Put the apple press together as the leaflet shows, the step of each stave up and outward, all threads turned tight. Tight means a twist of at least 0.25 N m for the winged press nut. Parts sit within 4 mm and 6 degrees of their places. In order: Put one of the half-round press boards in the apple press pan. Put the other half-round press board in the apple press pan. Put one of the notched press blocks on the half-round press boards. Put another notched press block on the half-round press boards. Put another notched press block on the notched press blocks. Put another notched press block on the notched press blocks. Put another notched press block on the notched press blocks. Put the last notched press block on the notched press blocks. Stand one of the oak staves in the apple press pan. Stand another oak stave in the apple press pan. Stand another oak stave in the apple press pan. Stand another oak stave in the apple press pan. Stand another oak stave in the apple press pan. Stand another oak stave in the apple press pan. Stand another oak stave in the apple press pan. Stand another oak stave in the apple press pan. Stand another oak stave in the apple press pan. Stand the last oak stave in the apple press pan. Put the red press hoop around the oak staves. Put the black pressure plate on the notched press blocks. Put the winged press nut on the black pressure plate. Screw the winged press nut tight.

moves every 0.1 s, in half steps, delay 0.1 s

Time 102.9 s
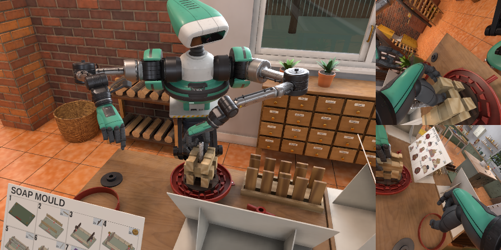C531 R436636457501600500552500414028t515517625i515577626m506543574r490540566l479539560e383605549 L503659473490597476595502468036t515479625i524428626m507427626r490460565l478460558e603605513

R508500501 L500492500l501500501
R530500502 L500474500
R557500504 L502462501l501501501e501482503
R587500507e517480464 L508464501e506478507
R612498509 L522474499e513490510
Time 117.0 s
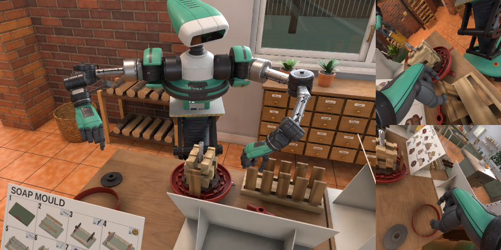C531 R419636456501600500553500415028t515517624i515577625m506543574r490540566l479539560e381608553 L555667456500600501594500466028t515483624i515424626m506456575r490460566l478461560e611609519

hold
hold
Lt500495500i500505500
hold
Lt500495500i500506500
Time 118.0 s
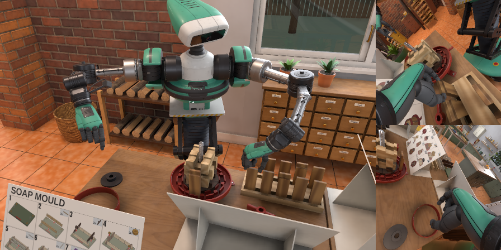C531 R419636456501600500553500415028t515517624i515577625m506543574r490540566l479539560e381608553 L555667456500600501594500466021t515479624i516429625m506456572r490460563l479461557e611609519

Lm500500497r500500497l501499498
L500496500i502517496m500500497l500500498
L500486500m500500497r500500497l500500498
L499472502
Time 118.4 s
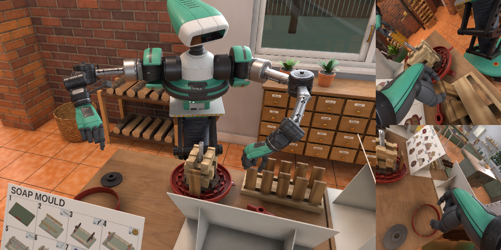C531 R419636456501600500553500415028t515517624i515577625m506543574r490540566l479539560e381608553 L555667456500600501594500466021t515479624i515429625m506456568r490460561l479460555e611609519

L496460505m500500497r500499497l500499498
L494456508
L480454524m500500497r500499498l500499498e512474512
L461450548500498500500
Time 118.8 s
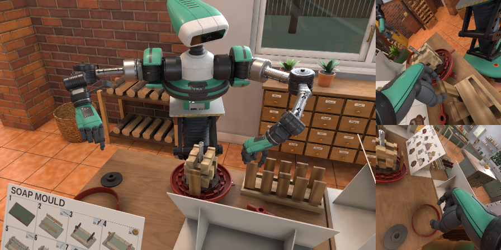C531 R419636456501600500553500415028t515517624i515577625m506543574r490540566l479539560e381608553 L554659457500600500594500466021t515479624i516429625m506456565r490459558l478459553e612605520

L441448572497486501500
L423446588493464501500t502483496m500499499r500499499l500499499
L412458596491446500500
L404468595488434501500e534466551
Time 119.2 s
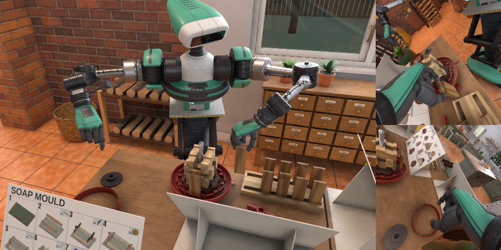C531 R419636456501600500553500415028t515517624i515577625m506543574r490540566l479539560e381609553 L541649472500600497598499482021t515478624i516429625m506456563r490458556l478458551e620601530

L401480582488434501500r499498499e511456529
L402488565488438501500
L405496554489444500500
L403502539488444497500
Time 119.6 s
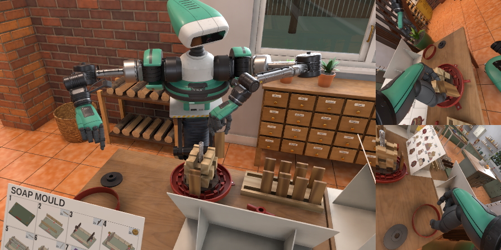C531 R419636456501600500553500415028t515517624i515577625m506543574r490540566l479539560e381609553 L522645487504599489596499527021t515478624i516429625m506455563r490457556l478458551e619591531

L398508526489444495500e402444425
L395514509489442495500e375458412
L394520482489440495500
L404526461489444495500
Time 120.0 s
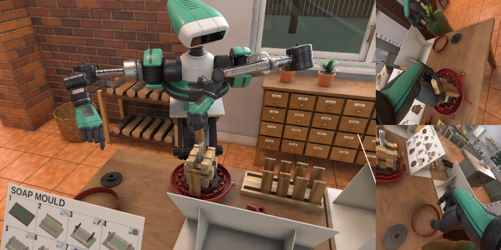C531 R419636456500600500553500415028t515517624i515577625m506543574r490540566l479539560e381609553 L501647492513598485579499562021t516478624i516429625m506455563r490457556l478458551e594581515

L427524449493458497500
L454522451495474498500
L476516461496486498500
L490510474
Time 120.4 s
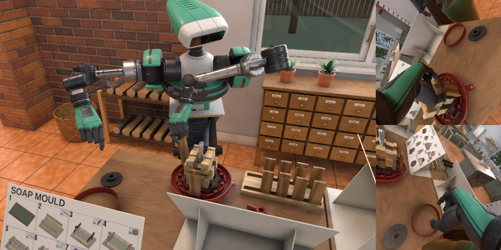C531 R418636456501600500553500415028t515517624i515577625m506543574r490540566l479539560e381609553 L488652482520597486560500580021t516478624i516429625m506455563r490457556l478458551e576581508

L493506481500498500500
L495506487
hold
hold
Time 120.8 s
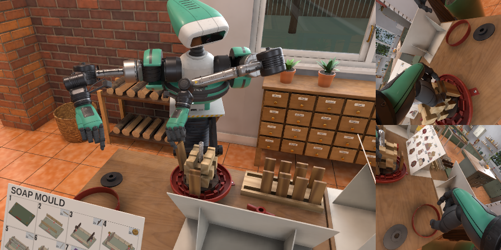C531 R419636456501600500553500415028t515517624i515577625m506543574r490540566l479539560e381609553 L486653479520597486559500581021t516478624i516429625m506455563r490457556l478458551e574583507

hold
L503500499497502501500
L502502496
L503506497499502502500
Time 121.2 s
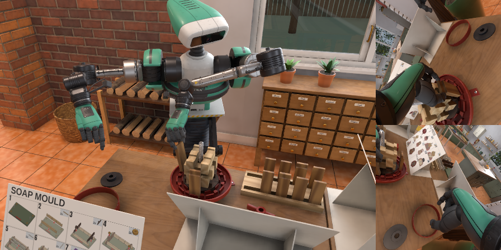C531 R419636456501600500553500415028t515517624i515577625m506543574r490540566l479539560e381609553 L486654478520597485559501580021t516478624i516429625m506455563r490457556l478458551e575583507

L501506498e497498501
L497506503
L494504504501500503500
L503506499506500507500
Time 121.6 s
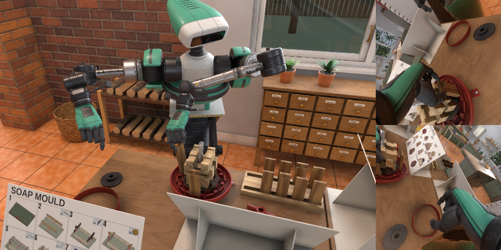C531 R419636456501600500553500415028t515517624i515577625m506543574r490540566l479539560e381609553 L486655478519597485560501580021t516478624i516429625m506455563r490457556l478458551e575583507

L515506491508500512500
L522510486510500516500
L523512484510500516500
L518512489509500513500
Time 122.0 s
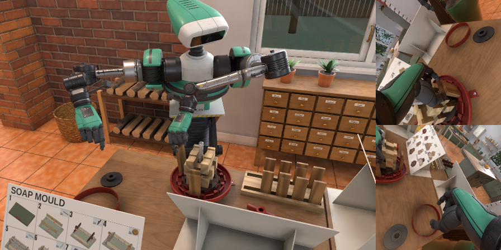C531 R419636456501600500553500415028t515517624i515577625m506543574r490540566l479539560e381609553 L488657477510599491560501580021t516478624i516429625m506455563r490457556l478458551e583587507

L512512492507500510500
L506508496504500506500
hold
hold
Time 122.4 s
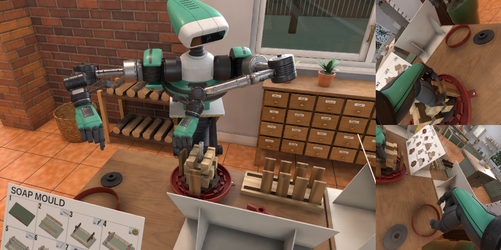C531 R419636456501600500553500415028t515517624i515577625m506543574r490540566l479539560e381609553 L490659475504600495560502580021t516478624i516429625m506455563r490457556l478458551e586589508

hold
Lt500487497i501513497
Lt500496499i500504499
Lt500501500i500499500
hold
Lt501501500i501498500
Lt500502500i500498500
Lt500503500i500497500
